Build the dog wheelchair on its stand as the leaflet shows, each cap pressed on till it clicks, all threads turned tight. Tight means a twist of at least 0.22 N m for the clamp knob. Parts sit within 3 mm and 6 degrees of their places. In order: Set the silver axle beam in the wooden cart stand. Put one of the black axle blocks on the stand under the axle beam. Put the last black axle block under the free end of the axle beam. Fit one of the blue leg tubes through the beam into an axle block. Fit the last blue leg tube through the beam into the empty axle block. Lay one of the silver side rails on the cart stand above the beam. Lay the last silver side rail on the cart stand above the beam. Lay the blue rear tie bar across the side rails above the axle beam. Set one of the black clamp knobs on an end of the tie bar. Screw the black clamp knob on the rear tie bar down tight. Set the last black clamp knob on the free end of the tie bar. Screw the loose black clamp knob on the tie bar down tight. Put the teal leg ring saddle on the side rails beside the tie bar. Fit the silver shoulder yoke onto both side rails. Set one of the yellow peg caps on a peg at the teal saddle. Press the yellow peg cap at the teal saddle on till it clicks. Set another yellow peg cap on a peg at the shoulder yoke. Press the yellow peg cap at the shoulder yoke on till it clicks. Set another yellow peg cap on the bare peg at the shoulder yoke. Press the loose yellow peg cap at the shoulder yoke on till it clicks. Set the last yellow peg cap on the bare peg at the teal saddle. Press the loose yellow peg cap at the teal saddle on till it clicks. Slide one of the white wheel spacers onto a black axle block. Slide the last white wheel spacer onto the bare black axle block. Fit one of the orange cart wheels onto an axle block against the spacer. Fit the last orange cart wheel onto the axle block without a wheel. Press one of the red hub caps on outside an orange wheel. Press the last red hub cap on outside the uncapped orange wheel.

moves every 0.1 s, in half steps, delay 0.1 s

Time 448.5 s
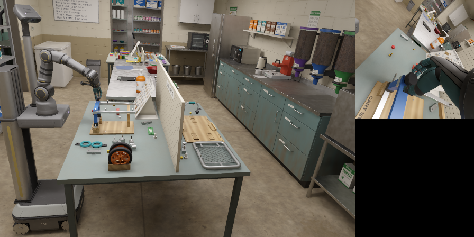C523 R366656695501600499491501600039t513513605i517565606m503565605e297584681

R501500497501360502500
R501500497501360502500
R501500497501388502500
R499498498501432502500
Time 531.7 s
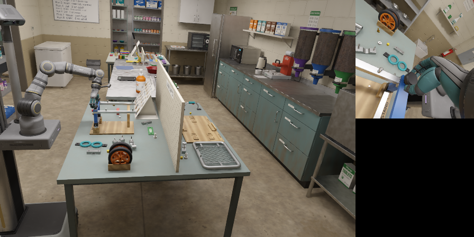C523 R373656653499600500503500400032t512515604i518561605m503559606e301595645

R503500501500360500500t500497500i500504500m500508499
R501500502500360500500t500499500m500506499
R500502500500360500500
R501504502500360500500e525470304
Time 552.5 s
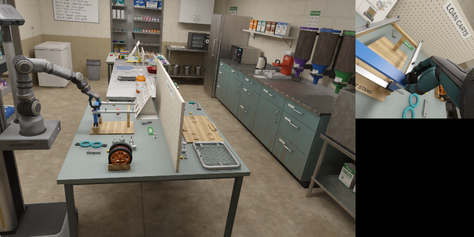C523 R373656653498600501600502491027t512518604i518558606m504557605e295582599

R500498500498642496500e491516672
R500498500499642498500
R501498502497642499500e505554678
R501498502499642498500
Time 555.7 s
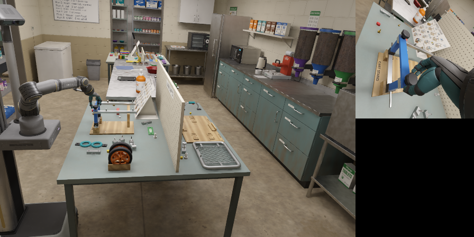C523 R373656653500600499542500591039t513513605i518565605m503565605e320608564

R500502500501358502500
R500500500500358500500
R501500497500358500500e591556594
R501500497500358500500
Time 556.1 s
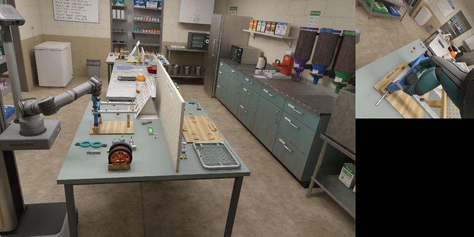C523 R373656653500600500455500589039t513513605i518565605m503565605e342630571

R501500497500358500500e561502615
R500498500500366500500e538466612
R500494500500404500500
hold
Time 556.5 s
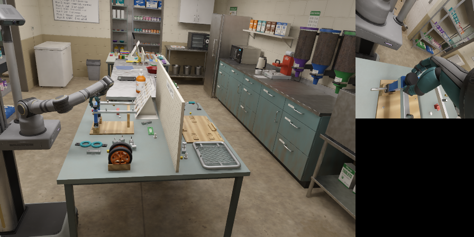C523 R373657653500600500409500541039t513513605i518565605m503565605e350631585

R501496497
hold
hold
hold
Rt500505500i500495500m500495500
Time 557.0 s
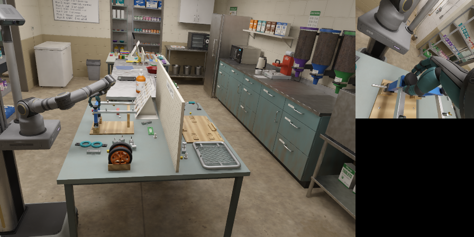C523 R373657653500600500404500527039t513513605i518565605m503565605e350628591

hold
Rt500505500i500495500m500495500
Rt500499500i500495500m500495500
Ri500495500m500495500
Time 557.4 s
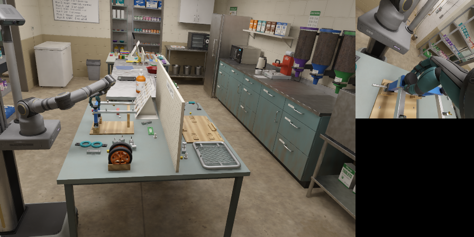C523 R373657653500600500404500527031t513515605i518560605m503559605e350628591

Ri500500499m500495500
Rt500506499i500497499m500499499
Rt501515497i500492498m500498498
Rt501518496i500490498m500496498
Rt501516497
R499498498500520500500i499490498m500495499e483474481
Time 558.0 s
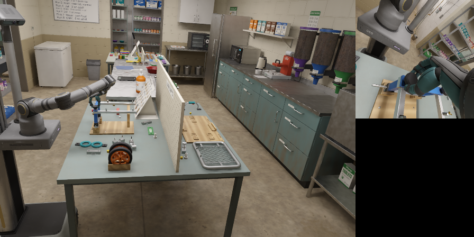C523 R373657653500600500404500527028t513517604i518558605m503558605e350628591

R499498498499560498500
R499498498499598498500
R499500498499622498500t502517496i499489497m500495498
R499500498500630500500t503519496i500488497m500494498
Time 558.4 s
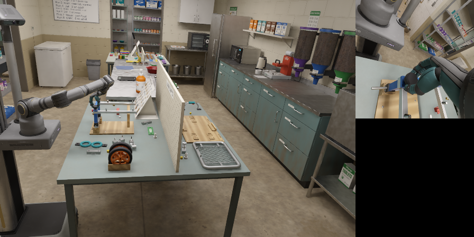C523 R373657653501600499419501558028t512517604i518558605m503557605e344621581

R499498498502632499500t503521495i500486496m501493498
R499498498503632501500t504522494
R497500499502632499500m501492497
R497500499502632499500m500492497
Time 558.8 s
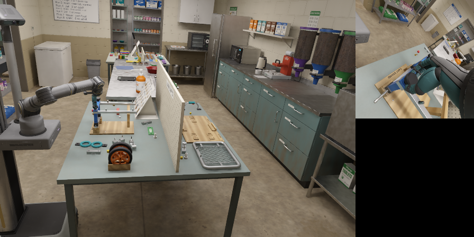C523 R373656653500600499479501598028t511517604i519558605m504558605e328610569

R497498499502630499500
R499498498502630499500e364384569
R502498499502630499500
R502498499500632500500e375408632
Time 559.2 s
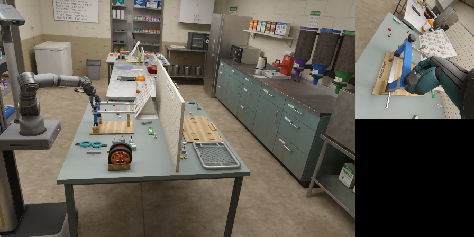C523 R373656653500600499551501586027t512518604i519558606m503558605e306591577

R500502500500632500500t504521494i498485495
R500504500500620500500e443462608
R500504500500600500500
R500502500500582500500e502492547
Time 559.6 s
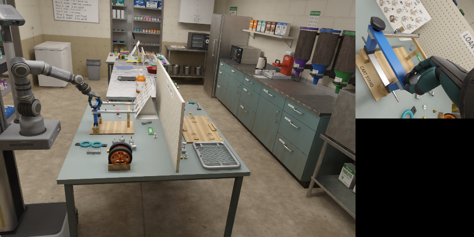C523 R373656654499600500595501532027t513518604i517558605m503557605e294583595

R500500500499572498500
R500500500499568498500e515498537
R500500500499566498500
R500500500500566500500
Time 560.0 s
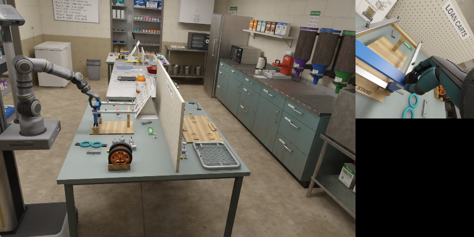C523 R373657653499600500600501491027t513518604i517558605m503557605e295582602

R500500500500566500500
R500500500500566500500
R500498500499564498500e497504577
R500498500499566498500
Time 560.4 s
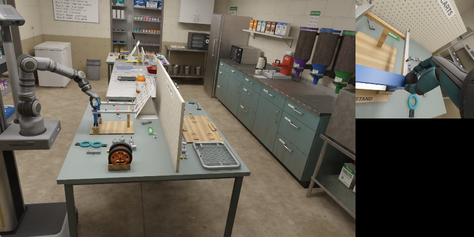C523 R374657653499600501590501456027t512518604i517558605m503557605e296582613

R500498500499566498500
R500498500500566500500
R499498498500564500500e498524585
R499498498498564501500
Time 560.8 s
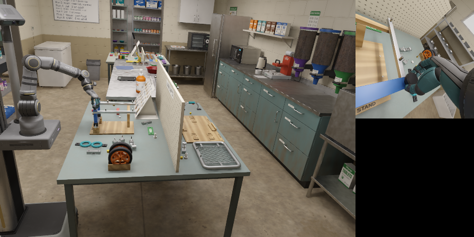C523 R374657653500600501568501426028t511517604i518558605m503558605e294585628

R497498499500566500500
R497500499500558500500t507521494
R499500498500546500500
R499500498500532500500t510521495
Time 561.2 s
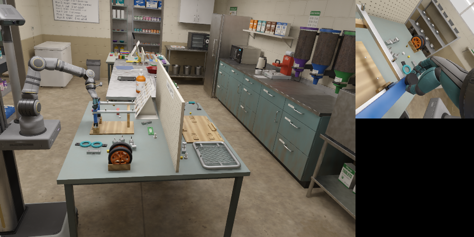C523 R374657653500600500542500409027t509518604i518557605m504559605e295589637

R499498498500526500500e514512518
R499498498500524500500
R499498498500522500500
R499500498501522502500t511521494m500490497
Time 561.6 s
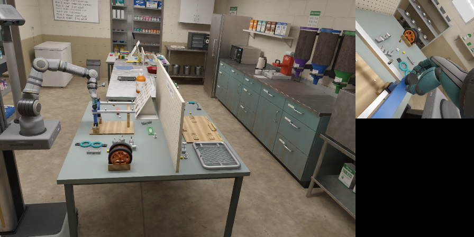C523 R374657653500600500524500403027t509518604i518557605m504559605e298592641

R499498498501522502500
R500498500500524500500
R499498498500524500500
R500500500500524500500
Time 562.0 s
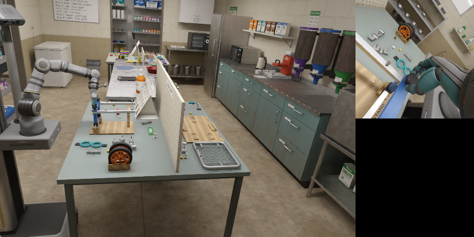C523 R374657653500600500514500401027t510518604i518556605m504559606e299593644

R497500499500522500500
R497498499500522500500t511521494i499487496
R497498499500522500500
R500498500500524500500
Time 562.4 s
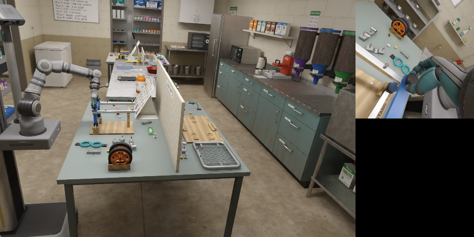C523 R374657653500600500502500400027t510518604i518556605m504559606e301595646

R500500500500524500500t512521494m500489496
R500500500502524499500
R497500499502524499500
R499498498500496500500
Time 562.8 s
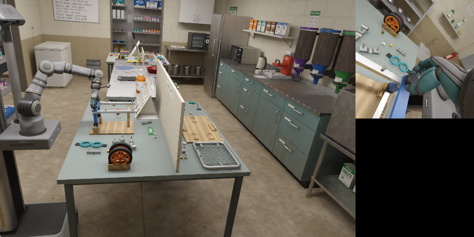C523 R374657653500600500488500401027t510518604i519556605m504559606e303598649

Rt513521494
hold
hold
hold
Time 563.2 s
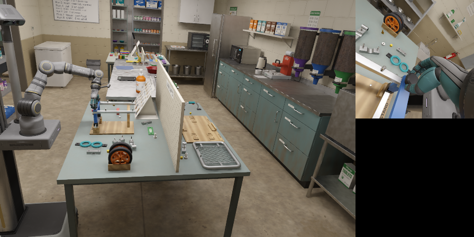C523 R374657653500600500492500400027t512518604i519556605m503559605e302598648

Rt508514497i498491498m500493498
Rt502503500i500498500m500498500
Rt500499500i500501500m500501500
Rt500499500i500501500m500501500
Rt500498500i500502500m500502500
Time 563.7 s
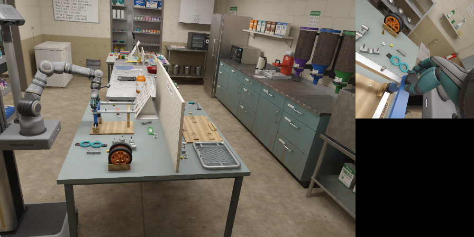C523 R374657653500600500492500400030t512516605i519558605m503560606e302598648

Rt500498500i500502500m500503500
Rt500494500i499507500m500507500
Rt500493500i499512500m500509500
Ri499509500
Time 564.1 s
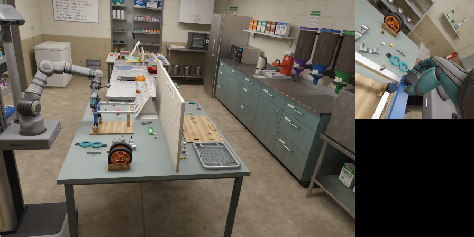C523 R373657653500600500492500400043t512511605i519566606m503567606e302597648

Rm500503499
hold
hold
R502494499
R502478499
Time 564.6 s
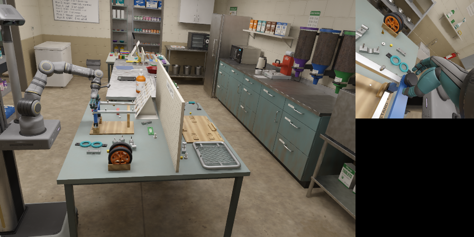C523 R373656653500600500492500400049t512508605i518570606m503570605e302597648

R501460497
R501444497
R501438497e502488484
R502442499
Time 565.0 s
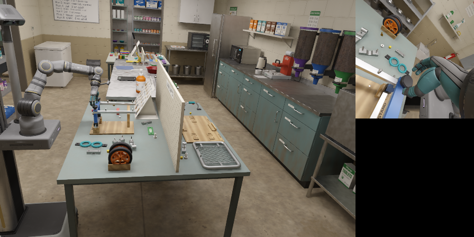C523 R373650653500600500492500400049t512508605i518570606m503570605e302597647

R501454497
R501472497
hold
hold
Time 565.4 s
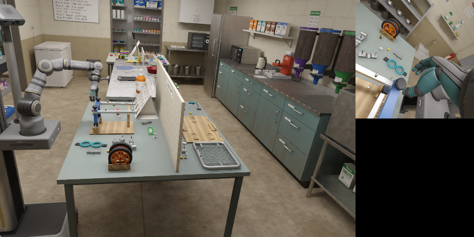C523 R373643653500600500492500400049t512508605i518570606m503570605e302595645

hold
R501500493500486500500t501502500i499499500m500499500
R503502486500470500500t501503500
R503502475500448500500t501510499i500494499m500497499
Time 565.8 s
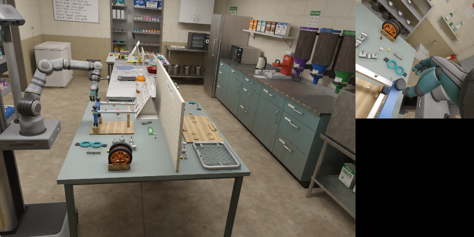C523 R374643653500600500498500400047t513510605i518570606m503569605e301594644

R501502467500434500500t500502500i500499500m500499500e462452425
R502500462500422500500t500499500i500499500e466444397
R504502462500418500500i500501500e477446371
R504502464500416500500
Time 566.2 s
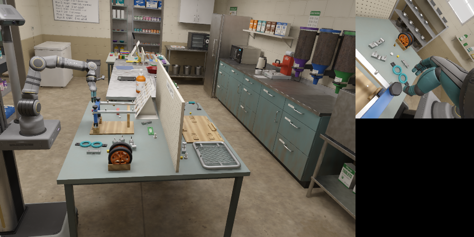C523 R374643648500600500532500405043t513512604i518568605m503568605e296588635

R503506464501416502500
R503506466501414502500e535490314
R503506466500416500500e538512320
R505504465500416500500
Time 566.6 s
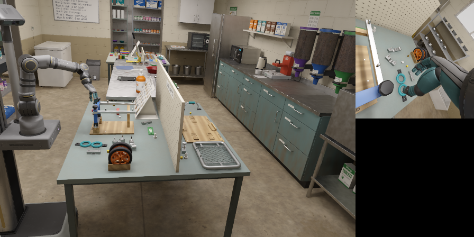C523 R374644641499600500576501435044t513511604i518568605m503568605e299583601

R504502462500416500500
R505502459500416500500
R504502457500416500500
R505502459500416500500
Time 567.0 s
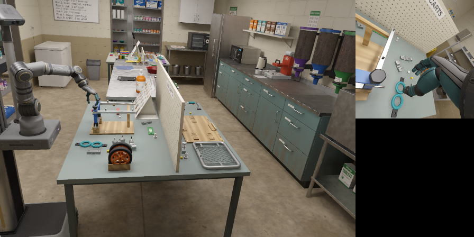C523 R375644636500600500596500472044t513511604i518568605m503568605e302588581

R505504459500416500500
R505504459500416500500
R505504459500416500500
R505504459500416500500
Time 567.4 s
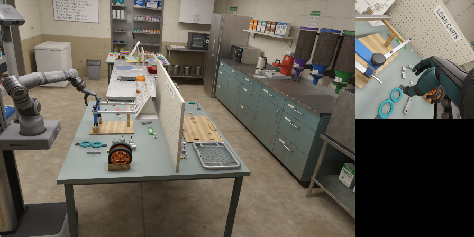C523 R375645629500600500597500526044t513511604i518568605m503568605e302606558

R504504462500416500500
R504504464500416500500
R505504465500414500500
R505504465500414500500
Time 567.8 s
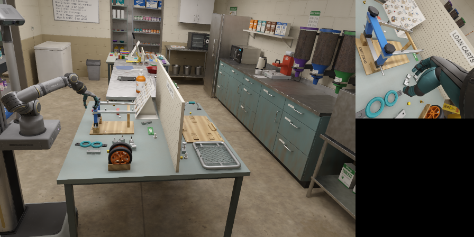C523 R376646622500600500574500567044t513511604i518568605m503568605e306622549

R505504465500414500500e550578490
R503504466498416501500e554568499
R503504466498416501500
R503504466498420501500
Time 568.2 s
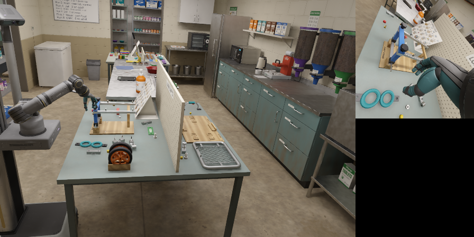C523 R376646617500600500535500594044t513511604i518568605m503568605e315634548

R504502468500426500500
R503502475500442500500
R502500484500458500500
R501500491
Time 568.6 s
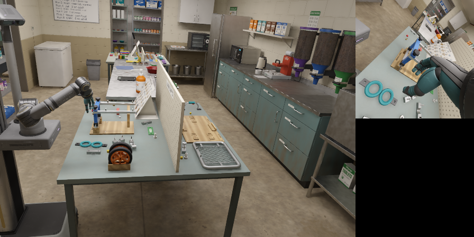C523 R376647612500600500499500600044t513511604i518568605m503568605e321638550

hold
hold
hold
hold
Re484466498
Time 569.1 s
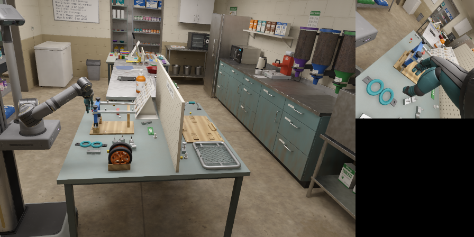C523 R376647612500600500495500600044t513511604i518568605m503568605e322638551

Re465430499
Re450400505
R500500500500500500500e446388516
R502500499e449386530
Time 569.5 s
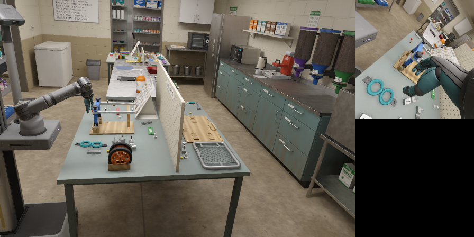C523 R376647612500600500495500600044t513511604i518568605m503568605e318629551

Re452390541
R502500499500500500500e457396553
R502500499e463400563
Re470406573
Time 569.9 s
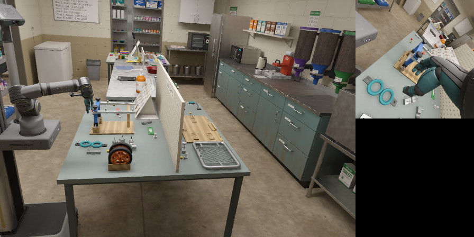C523 R376647612500600500494500600044t513511604i518568605m503568605e308607559

Re475414582
Re480422588
Re487432594
Re492440596
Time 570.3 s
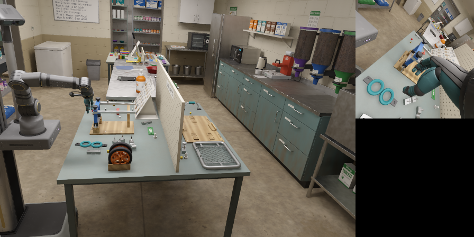C523 R376647612500600500494500600044t513511604i518568605m503568605e305596569

Re497452597
Re502462592
Re504472583
Re506480571
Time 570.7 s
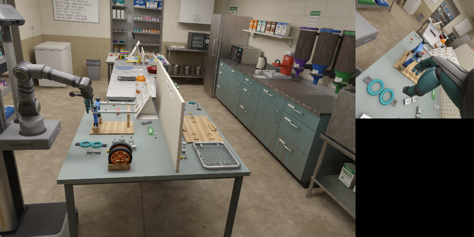C523 R377647612500600500494500600044t513511604i518568605m503568605e305586588

Re507486558
R501498497e507492547
Re505494537
R501498497
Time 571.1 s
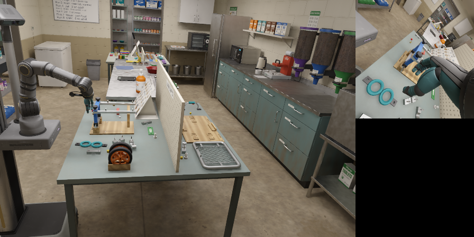C523 R377647612500600500494500600044t513511604i518568605m503568605e305585595

hold
hold
hold
hold
R500524500
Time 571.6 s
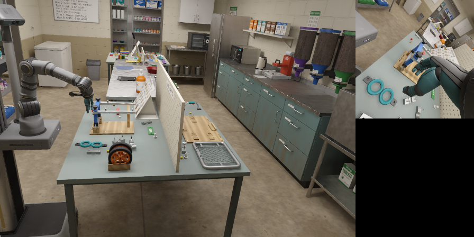C523 R377647612500600500494500600044t513511604i518568605m503568605e306584598

R500550500
R502586499
R502612499
R502632499
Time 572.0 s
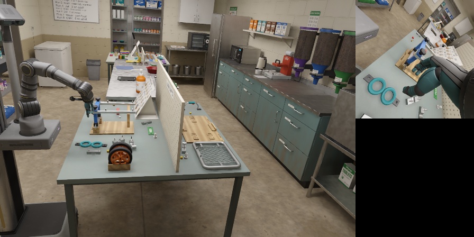C523 R377658612500600500494500600044t513511604i518568605m503568605e308585595

R500640500
R500638500
R500628500
R500606500
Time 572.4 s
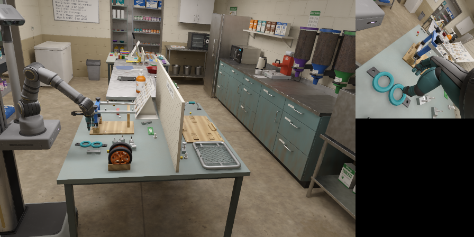C523 R377681612499600500494500600044t513511604i518568605m503568605e317590588

R500580500
R498546501
R500522500
hold
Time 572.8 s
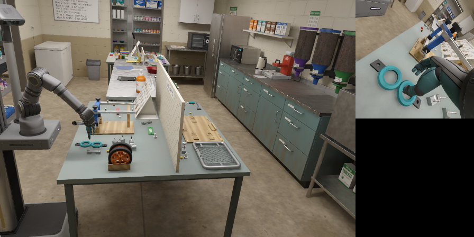C523 R377691612500600500494500600044t513511604i518568605m503568605e321594585

hold
hold
R500498500
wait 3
R501520502
R500542504
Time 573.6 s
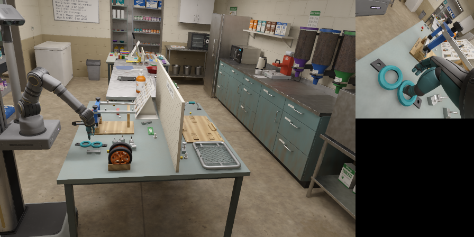C523 R376692612500600500494500600044t513511604i518568605m503568605e322594585

R500556504
R501556502502500499500
R501552502
R501546502
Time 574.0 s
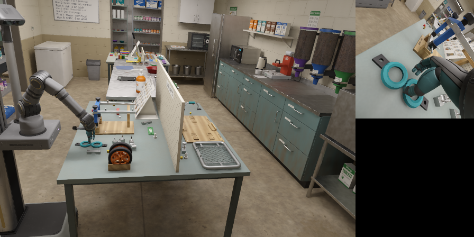C523 R376700612500600500494500600044t513511604i518568605m503568605e325598583

R500532500
R500516500
hold
hold
